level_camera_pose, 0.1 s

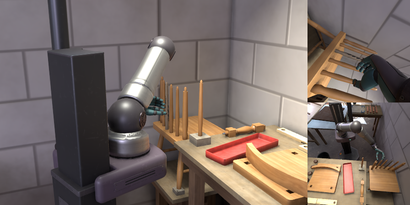R 35 494 1606, 93 27 25, -22 -12 97, 31, tips 15 24 124, 21 70 125, 4 70 125, -12 70 122, -28 73 110. Base. Camera 595, 0 27 96, 100 1 0
R509624651593527525478488597031t500500500i500500500m500500500r500500500l500500500 B500500500

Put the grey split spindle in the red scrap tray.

R504625666591515538462496593031i500499500l500501500
